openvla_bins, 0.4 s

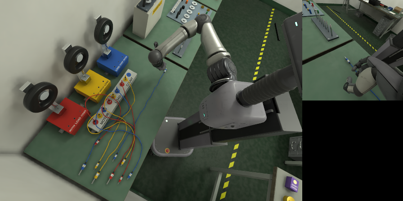R 38 -233 946, -39 -15 91, 86 29 42, 10, tips 14 24 91, 15 55 91, 5 36 62, -9 33 55. Base. Camera 891, 17 -35 -92

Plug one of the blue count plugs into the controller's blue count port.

153 135 141 107 169 165 32 128 128 128 128 128 128 128 128 128 128 128 128 128 128 128
